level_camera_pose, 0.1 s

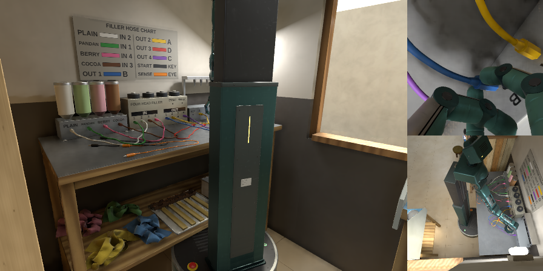R 51 247 1539, -27 91 32, -59 -42 69, 22, tips 0 29 106, 13 7 150, -12 7 150. Base. Camera 298, 0 25 97, 100 -1 0
R513562635473591532441458569022t500500500i500500500m500500500 B500500500

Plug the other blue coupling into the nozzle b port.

R512562636473591532441458569007i478487484m522487484
